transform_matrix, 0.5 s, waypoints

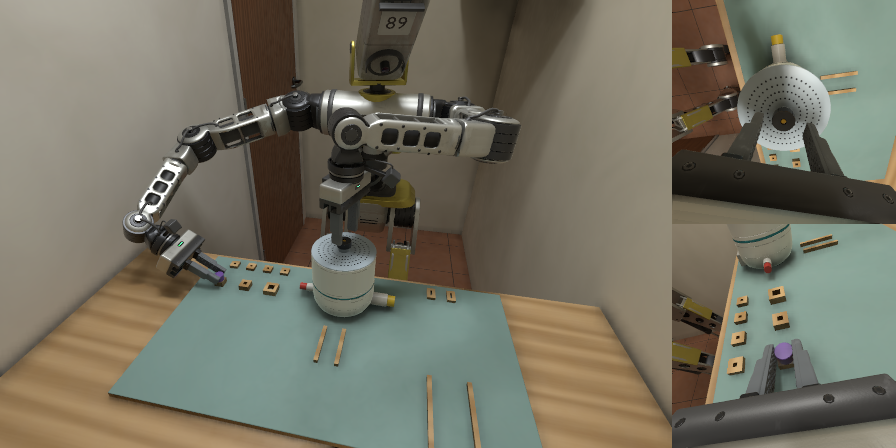R 464 -320 40, 2 85 -53, 100 -2 0, 20. L 460 -15 200, 0 0 -100, 93 -37 0, 50. Base. Camera 1036 73 583, -83 -15 -53, -19 98 1
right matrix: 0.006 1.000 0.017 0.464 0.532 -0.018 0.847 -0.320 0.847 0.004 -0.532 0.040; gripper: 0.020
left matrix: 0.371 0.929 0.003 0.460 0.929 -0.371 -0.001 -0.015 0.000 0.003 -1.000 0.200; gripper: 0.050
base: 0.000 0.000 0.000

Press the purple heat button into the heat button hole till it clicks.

right matrix: -0.083 0.997 -0.002 0.456 0.580 0.050 0.813 -0.303 0.810 0.066 -0.582 0.075; gripper: 0.000
